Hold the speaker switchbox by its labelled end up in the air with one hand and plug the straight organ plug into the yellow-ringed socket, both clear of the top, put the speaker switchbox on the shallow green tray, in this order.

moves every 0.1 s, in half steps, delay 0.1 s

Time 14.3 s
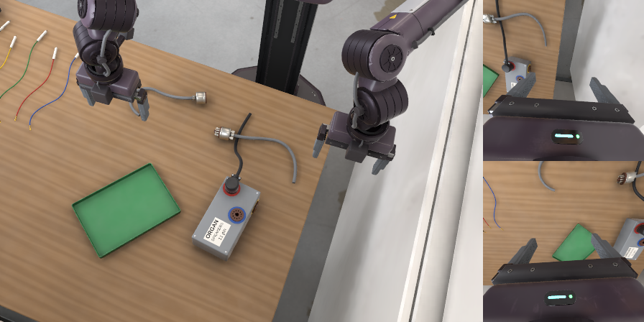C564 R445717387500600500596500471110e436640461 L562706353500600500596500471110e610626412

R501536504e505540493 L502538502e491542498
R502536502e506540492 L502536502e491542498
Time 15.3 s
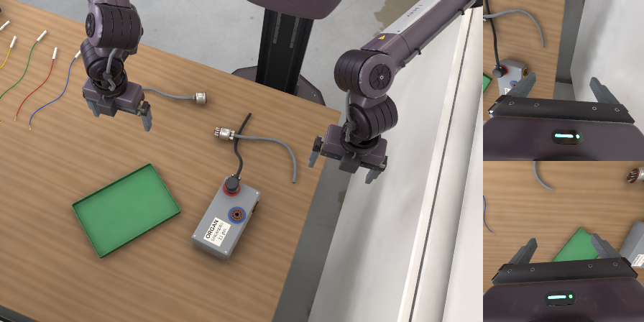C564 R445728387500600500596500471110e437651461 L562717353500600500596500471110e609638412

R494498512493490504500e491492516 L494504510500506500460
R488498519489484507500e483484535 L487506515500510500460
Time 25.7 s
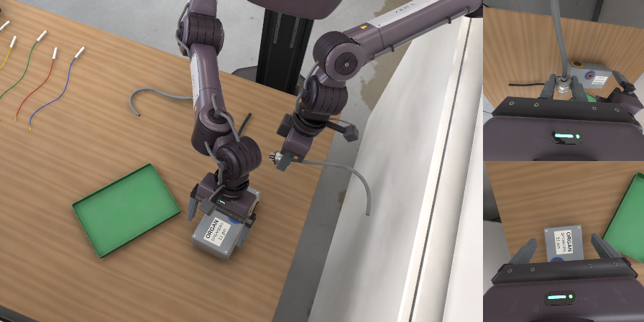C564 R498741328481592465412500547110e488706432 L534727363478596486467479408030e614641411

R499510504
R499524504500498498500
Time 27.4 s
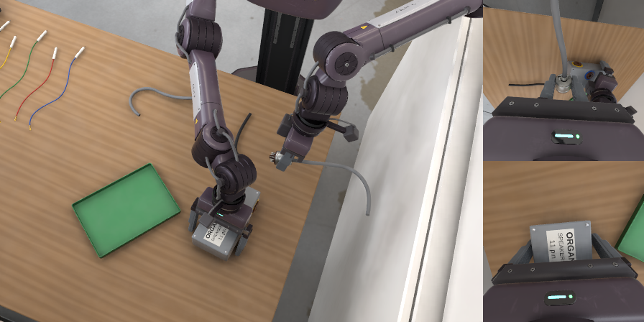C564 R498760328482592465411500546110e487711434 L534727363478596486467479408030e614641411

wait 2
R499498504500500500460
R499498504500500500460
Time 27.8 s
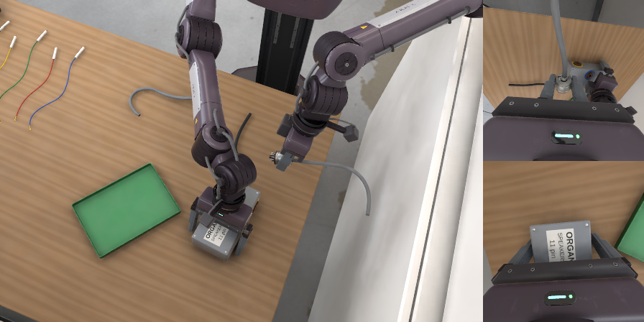C564 R498760328482592465411500546110e487710434 L534727363478596486467479408030e614641411

R499498504500500500460
hold
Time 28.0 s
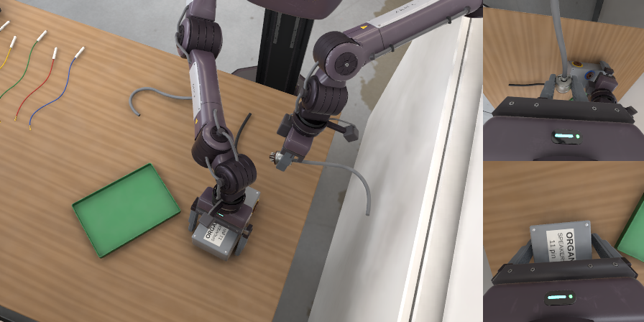C564 R498760328482592465411500546110e487710434 L534727363478596486467479408030e614641411

hold
R499498504500500500460
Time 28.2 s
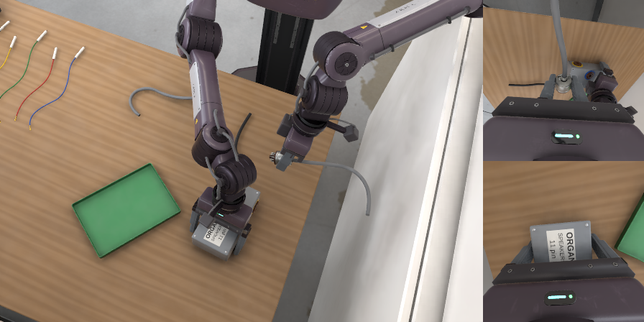C564 R498760328482592465411500546090e487710434 L534727363478596486467479408030e614641411

R497498505500500500460
R497498505500500500490
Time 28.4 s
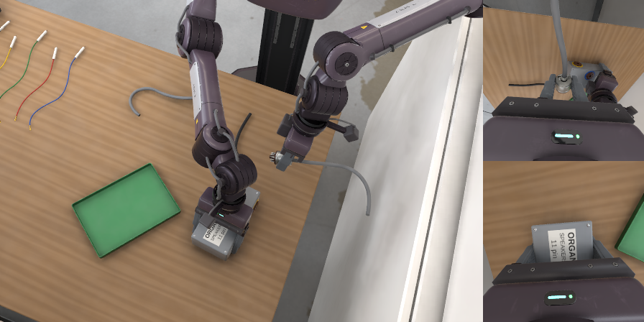C564 R498760328482592465411500546090e487710434 L534727363477596486467479408030e614641411

R499498504500500500490
R499498504500500500490
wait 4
R497488505 L499492506500500498500
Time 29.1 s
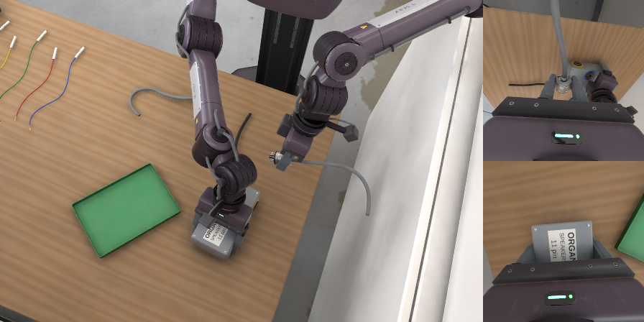C564 R498760328482592465411500546090e487710434 L534727363478596486467479408030e614641411

R497472505 L499486513499500496500
R499448506e503492497 L492476518498502492500
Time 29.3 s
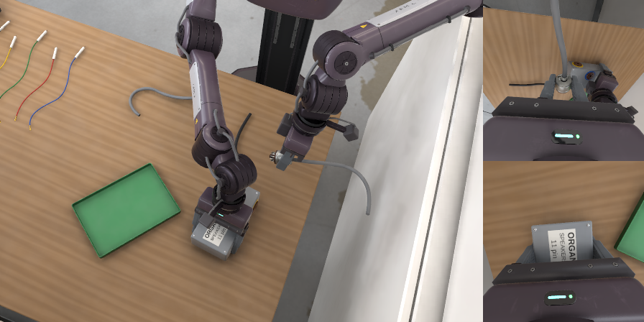C564 R498758328482592465411500546090e487710434 L534726364479597486467480408030e613641411

R497428507e505482493 L484466520496502491500
R483420508 L474462514496504493500
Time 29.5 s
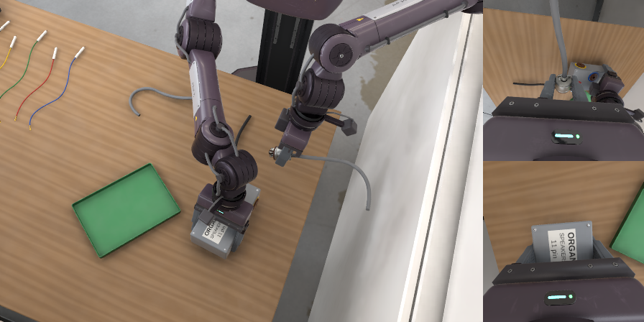C564 R497751328482592465411500546090e487710434 L533722366482597485465479409030e611638412

R467420507502500500500 L466466502497504495500
R444438506505498497500 L455476483498504498500
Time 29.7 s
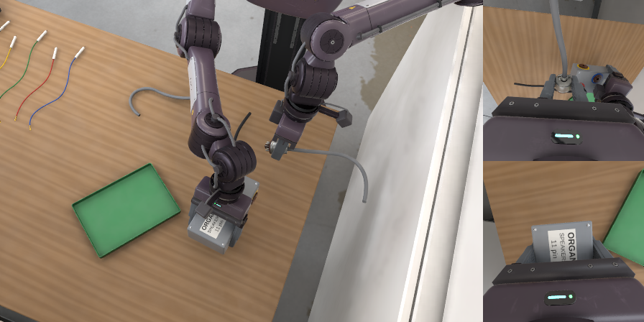C564 R494743328482592465411500546090e486708433 L529718366484597484463479409030e606636413

R428450506 L448486469498504502500
R419458512503498493500 L445498455498504509500
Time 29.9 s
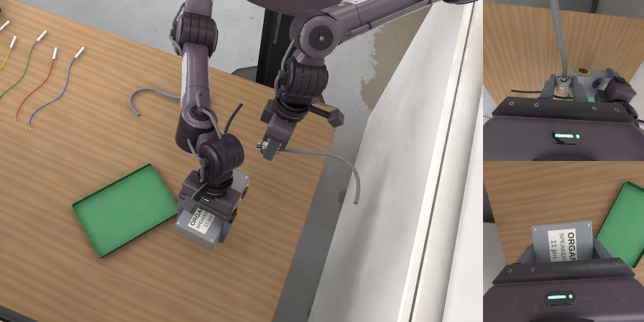C564 R486737329483593466411500545090e483705432 L523717362483597484462479410030e600637412

R420460516499496488500 L443508449498504511500e450524480
R437460520494492483500 L445512457498504511500e451526482
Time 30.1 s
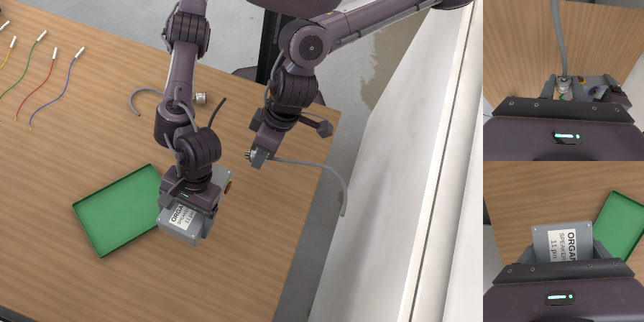C564 R477733330488593465410504543090e479706433 L517718356479596485461477411030e595639410

R457458526490490482500 L446514471498502511500e455528483
R481462527490488482500 L455514483498500509500
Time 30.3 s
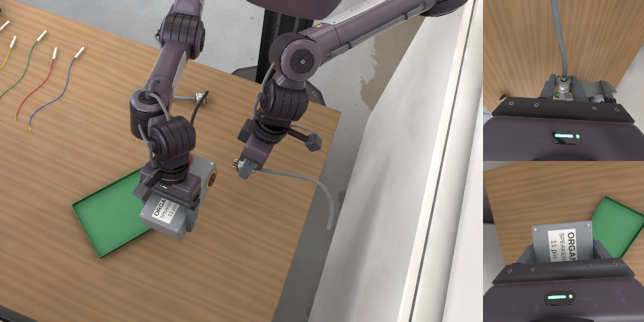C564 R472729332495592461409512539090e478709434 L511720353475596485461476411030e591642409

R501468524490490482500 L463510492499500506500
R512478518493494487500 L475506499
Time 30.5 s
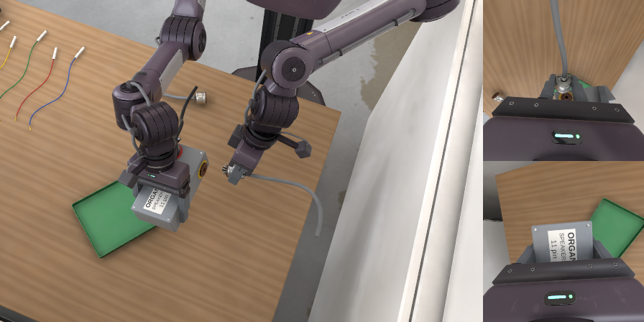C564 R471726334503590456409520535090e479711435 L506721351473595485462475411030e588643408

R513484511496496493500 L485504505
R510490508499498496500 L493500506
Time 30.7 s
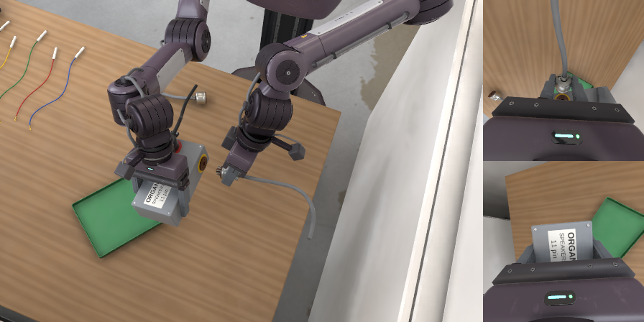C564 R472725335506589454409524533090e481712435 L504722352472595485462474411030e586644408

hold
hold
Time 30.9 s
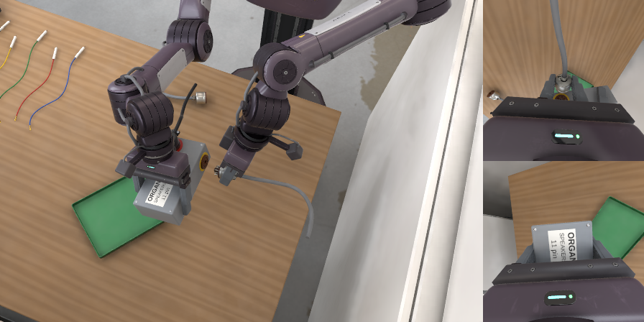C564 R472725335507589454409524533090e482713435 L504722352472595485462474411030e586644408

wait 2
R503496503 L505498503
hold
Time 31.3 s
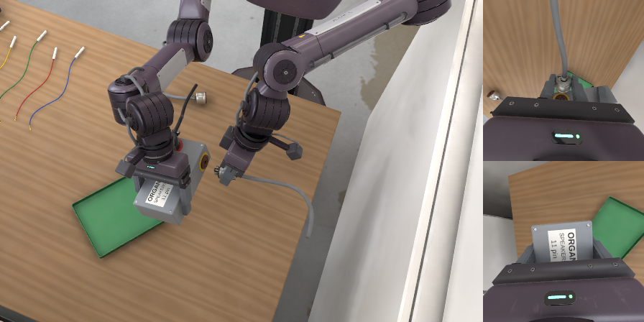C564 R472725335507589454409524533090e482713435 L504722352472595485462474411030e586644408

hold
hold
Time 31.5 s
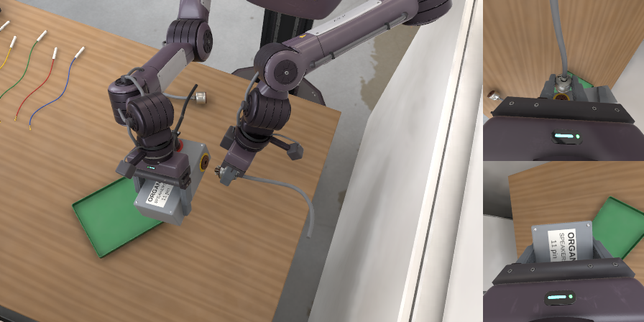C564 R473725335507589454409524533090e481712435 L504722352472595485462474411030e586644408

L496484511498502500500
L489474517496502501500
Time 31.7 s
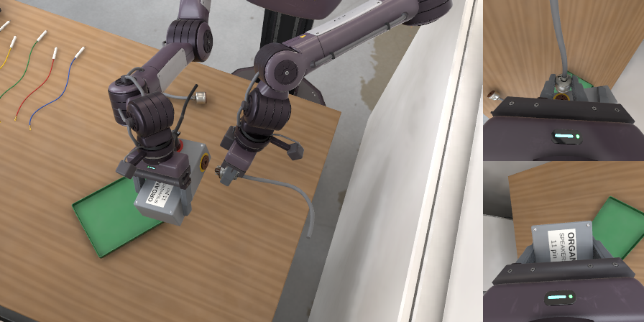C564 R472725335507589454409524533090e481713435 L504722352472595485462474411030e586644408

L489480515
L490494510
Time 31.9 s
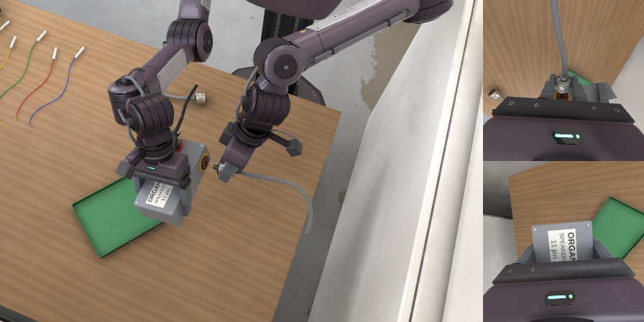C564 R472725335507589454409524533090e481713435 L503719354472594483461473412030e586643409

L489502507
R503496503 L489502507
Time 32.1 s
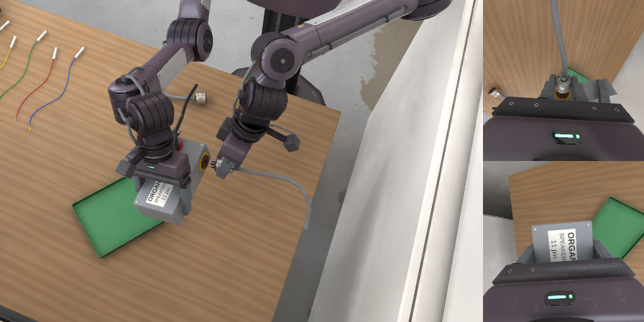C564 R473725335507589454409524533090e481713435 L502719354472594483461473412030e585643409

L493500506
L495500505
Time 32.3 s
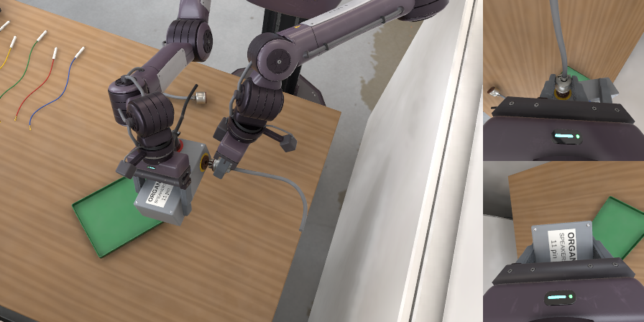C564 R473725335507589454409524533090e482712435 L500719354472595484461473412030e584643409

L495500505
L495498505
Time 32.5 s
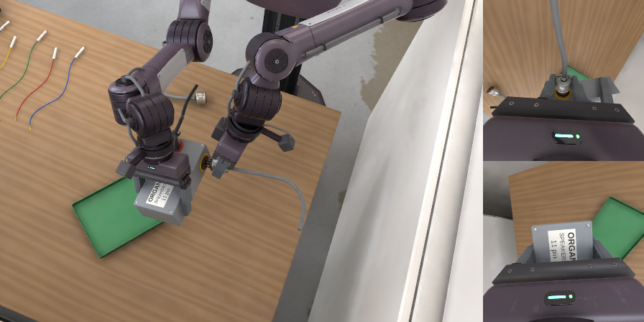C564 R473725335507589454409524533090e481712435 L500720355472595483461473412030e584643409

R503496505503500497500 L492500508500500502500
L488502509500498502500
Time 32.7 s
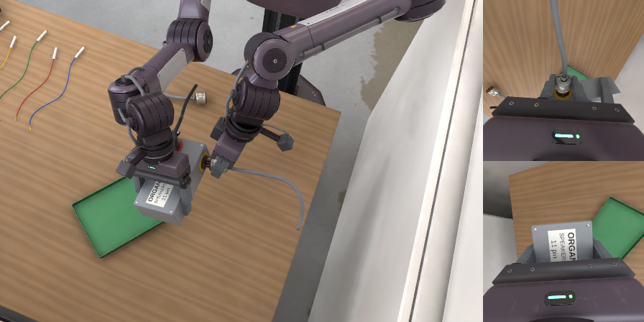C564 R472725335507589454408524532090e481712435 L499720355472595483461473412030e583643409

R505494503 L486502509498496502500
L486502511
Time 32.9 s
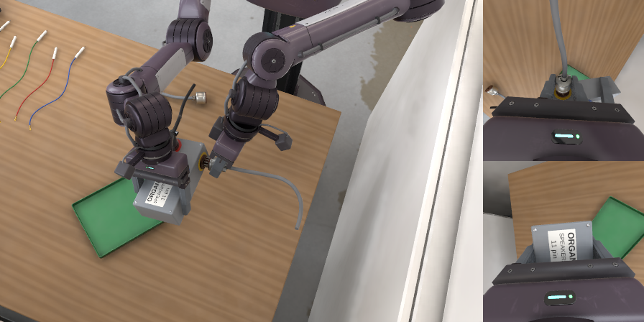C564 R472725335508589455408524531089e481712435 L498720355472594483463473411031e582644409

L488502511500498502500
L490502510
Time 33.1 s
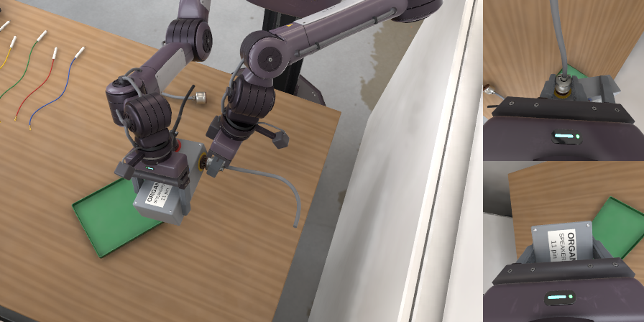C564 R472725335508589455408524531090e481712435 L497720356472594482464472411030e582644409

L492500508500500502500
L494500508
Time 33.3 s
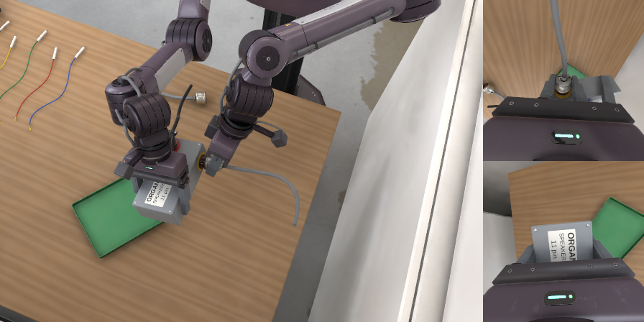C564 R472725335508589455408524530090e481712435 L496720356472594482465472411030e582644409

hold
hold
L492502510501494506500
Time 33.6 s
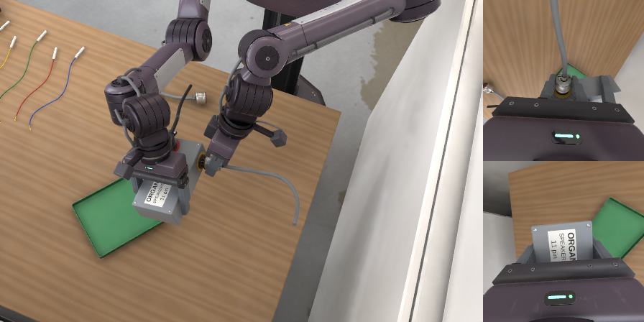C564 R472725335508589455408524530090e481712435 L496720356472594481465472411030e582644409

L488502511499490506500
L488502509500504500500
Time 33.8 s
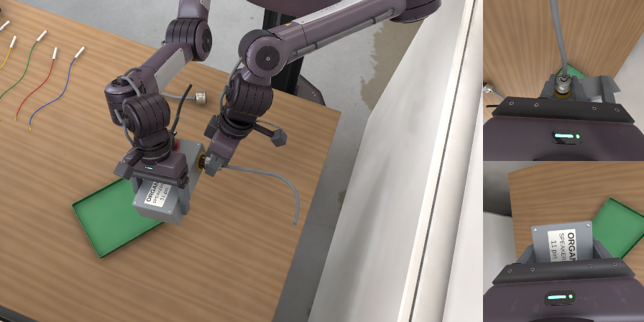C564 R472725335508589455408524530090e481712435 L496721356471594480469471410030e583644408

L489500507503518495500
R511492504502508498500 L490500508502504502500
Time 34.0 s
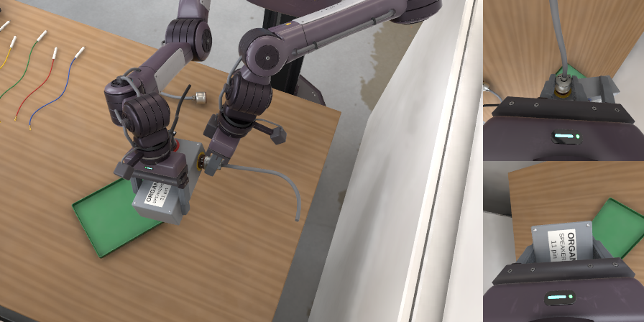C564 R472725335508589455407524530090e481712435 L496721356472594481465472411030e581644409

R511492504 L492500510500488508500
L494500508501498504500
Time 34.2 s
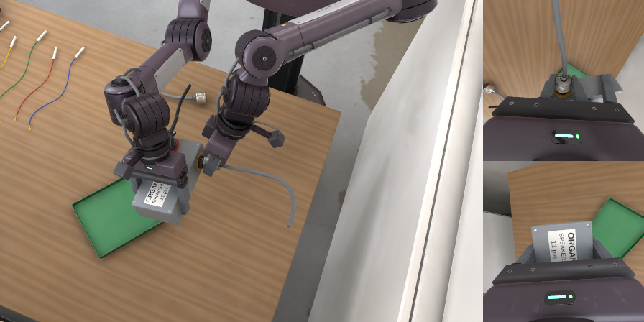C564 R471725335508589455407524530090e481712435 L495721356471594481467471410030e582645408

L493500506503516497500
L489500507500504502500
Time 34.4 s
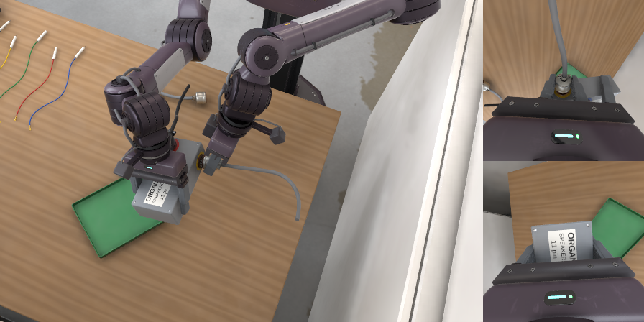C564 R472725335508589455408523530090e481712435 L496721356472594481465472410030e581645409

L490500508497486507500e502504498
L492500508501498504500e490502502
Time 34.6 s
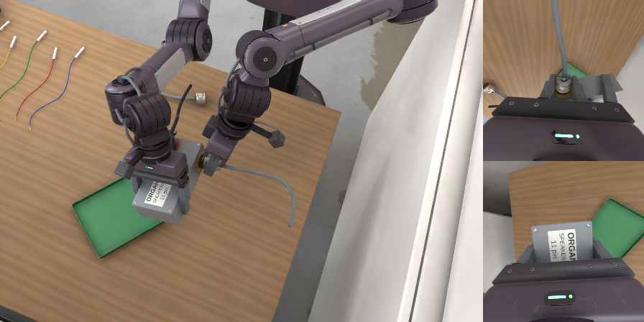C564 R471725335508589455407523530090e481712435 L495721357471594481467471410030e582644408

L493498506503516497500e476506503
L491498506500504502500e487510497
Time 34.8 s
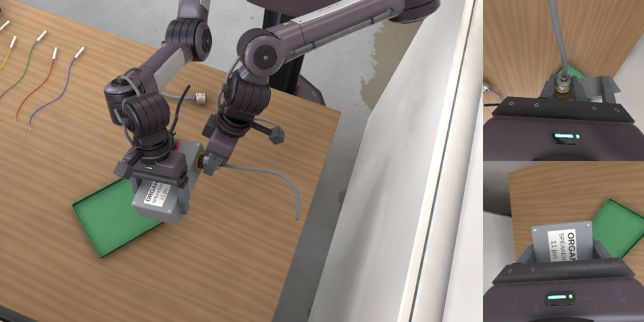C564 R471725336508589455408523530090e481712435 L495721357471594482466472410030e580644409

R511494502 L490500508498488509500e503508493
L492500508501500504500e493508497
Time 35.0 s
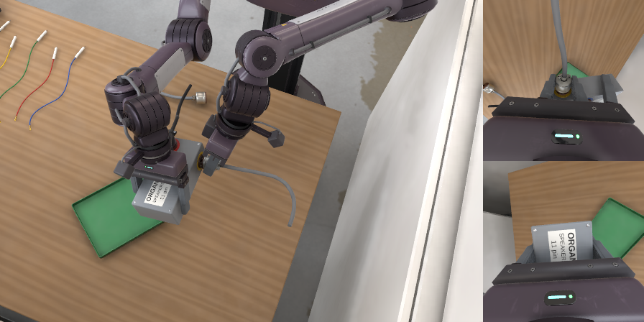C564 R471725335508589455407524530090e481712435 L495721357472594481467472410030e582644409

L491498506503516497500
L490498508500504502500
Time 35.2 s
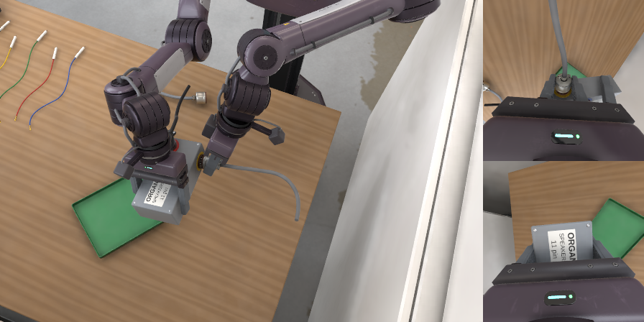C564 R472725335508589455408524530090e481712435 L495721356472594482465472410030e580644409

L490500508498488509500
L492500508501498504500
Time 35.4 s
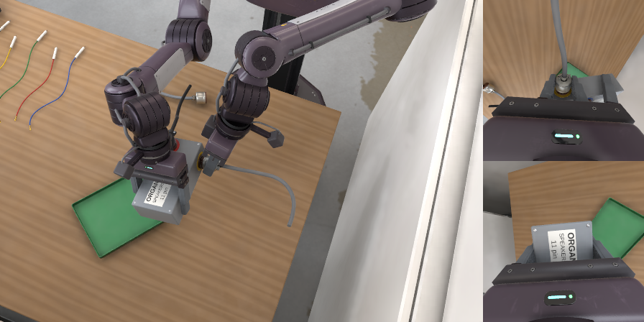C564 R471725335508589455407524530090e481712435 L495721357472594481466472410030e581644409

L493498506503516497500
L489498507500504502500
